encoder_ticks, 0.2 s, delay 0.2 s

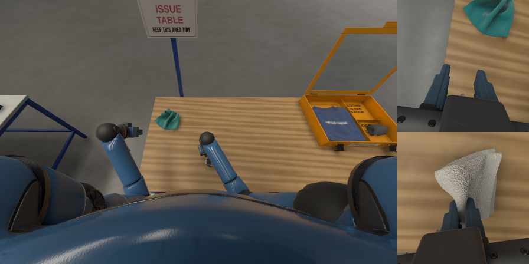R joints -29 0 101 -4 -102 14, 396 -56 88, 2 -7 -100, 26 -96 7, 12. L joints 25 -2 132 13 -102 -19, 457 340 267, 50 0 -86, 0 -100 0, 39. Torso joints 784. Base. Head 0 60. Camera 97 1 893, 50 0 -87, 0 -100 0
1715,2050,3197,2002,886,2202,12,2336,2026,3549,2195,889,1827,39,784,0,0,2048,2049,2731

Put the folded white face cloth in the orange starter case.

1725,2046,3247,1983,851,2051,7,2336,2025,3549,2195,889,1827,39,784,0,0,2048,2050,2730
